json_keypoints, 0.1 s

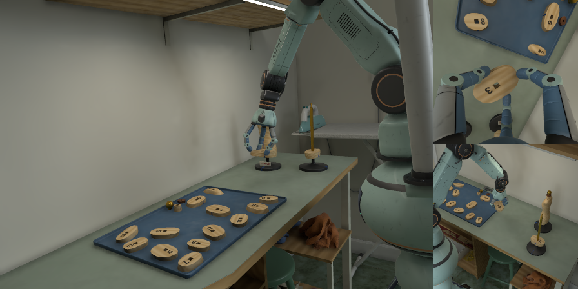R 466 -107 158, 18 23 -96, 97 -18 14, 57, tips 0 -39 146, 26 15 145, -34 22 146. Base. Camera -131 950 419, 58 -79 -19, -81 -58 -9
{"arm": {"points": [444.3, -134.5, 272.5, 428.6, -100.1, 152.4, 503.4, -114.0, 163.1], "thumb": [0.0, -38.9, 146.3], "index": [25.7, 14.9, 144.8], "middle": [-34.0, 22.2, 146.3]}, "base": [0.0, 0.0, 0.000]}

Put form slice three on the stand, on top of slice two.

{"arm": {"points": [434.4, -180.4, 297.9, 425.5, -148.4, 178.5, 485.8, -160.6, 186.9], "thumb": [0.0, -31.1, 144.7], "index": [25.5, 14.6, 144.7], "middle": [-27.6, 12.6, 144.3]}, "base": [0.1, -0.1, 0.000]}
